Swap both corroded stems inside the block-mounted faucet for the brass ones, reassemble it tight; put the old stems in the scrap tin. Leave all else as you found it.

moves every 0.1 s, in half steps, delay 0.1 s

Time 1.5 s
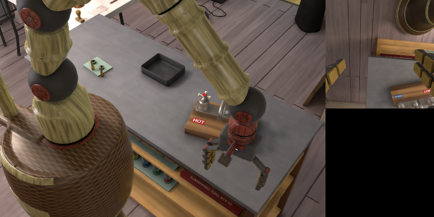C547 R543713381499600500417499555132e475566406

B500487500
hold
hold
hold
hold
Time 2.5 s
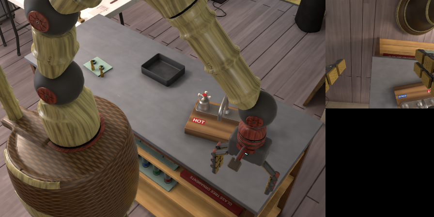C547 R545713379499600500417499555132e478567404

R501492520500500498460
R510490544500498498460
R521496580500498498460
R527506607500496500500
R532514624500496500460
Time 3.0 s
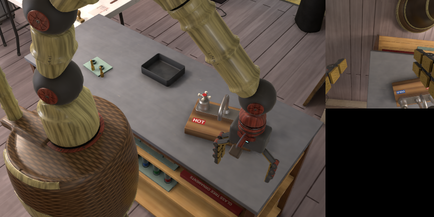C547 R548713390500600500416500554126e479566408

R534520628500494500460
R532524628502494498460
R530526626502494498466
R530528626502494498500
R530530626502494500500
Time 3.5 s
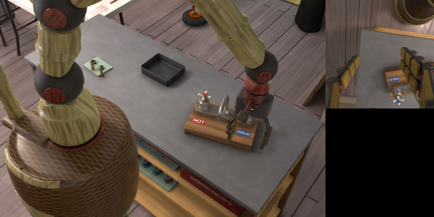C547 R559720426500600499413501550077e489572425

R532532626504494501500
R532534626504492499500
R532538626502492498500
R530540624502494498500
R530542624502494498500
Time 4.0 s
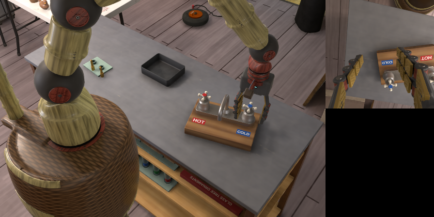C547 R568730458499600499411500545070e499582441

R531544622502494498500
R531548620502494498500
R529554616502494498500
R527564607502494498500
R524566597
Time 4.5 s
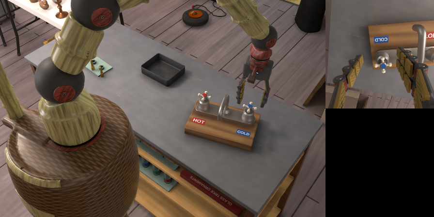C547 R575742485499600499409500541070e507595455

R517562565502498498500
R509548536
R502526510
hold
hold
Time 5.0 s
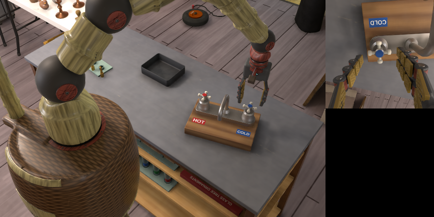C547 R579755497500600499408500540070e512609465

hold
hold
hold
hold
R496494497
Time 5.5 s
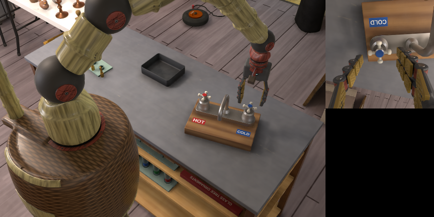C547 R579755497500600500408500540070e512610465

R494492497
hold
hold
hold
R498518498500498500500
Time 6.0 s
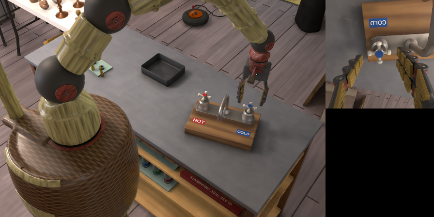C547 R579754497500600500408500540070e512609464

R499538496500496500500
R497544495
R498532498500498498476
R496516499500500498500
R494506499
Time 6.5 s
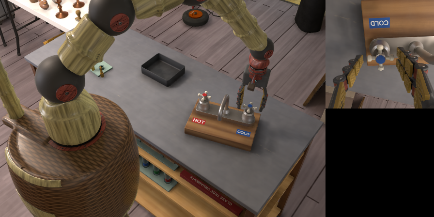C547 R579763496500600500407500538070e514615465

R496498499
hold
hold
hold
hold
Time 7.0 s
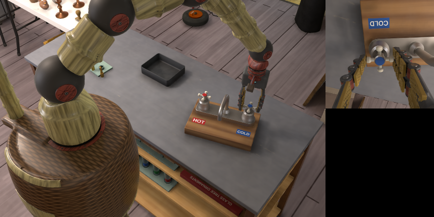C547 R579763496500600500408500538054e515615465

R498488500
R498480500500500500490
hold
R496482499
R496488499
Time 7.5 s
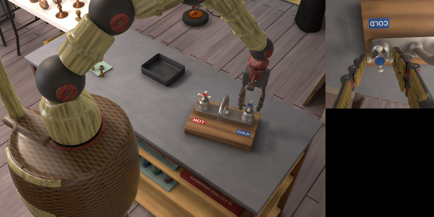C547 R579762496500600500408500538054e514614465

hold
hold
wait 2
R498482500
R501470496500502500500
R517460480500508500500
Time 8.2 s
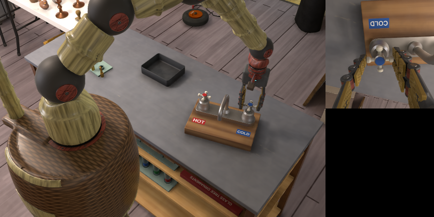C547 R579761496500600500408500538054e514613465

R536462459500516500500
R558488436502530500500
R576518422500540500500
R579546419500548500500
R572564426500552498500
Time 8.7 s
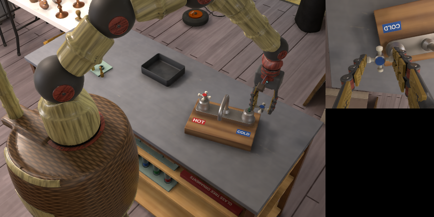C547 R592758483499600500419499558054e521618455

R560580438500554498500
R546592448498550498500
R532596464498542498500
R517594478499534496500
R505574491501522496500
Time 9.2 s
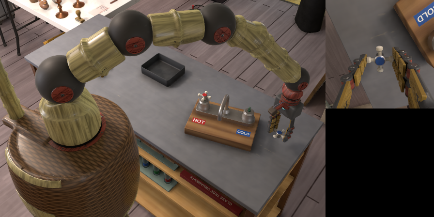C547 R606780469499600500450499587054e530642449

R500548498500510498500
R498518500500504498500
R496504499
hold
hold
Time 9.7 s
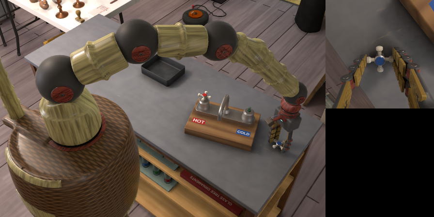C547 R606790468500600500457500590054e531648449

hold
hold
R496500501
R496504501
R496508499
R498506500
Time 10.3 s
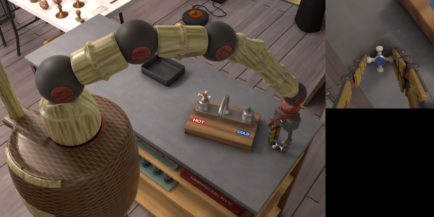C547 R606791469500600500457500590054e531650450

R496496499
hold
hold
hold
hold
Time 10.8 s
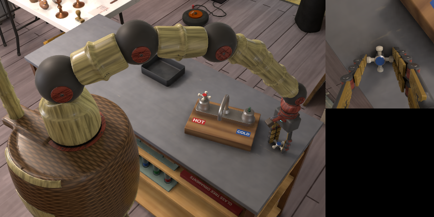C547 R606791469500600500457500590054e531650450

hold
R496496497500500500517
hold
hold
hold
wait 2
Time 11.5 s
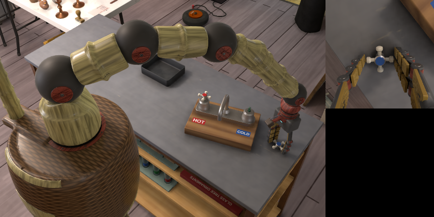C547 R606791469500600500457500590066e531650449

hold
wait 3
R494494499
hold
hold
hold
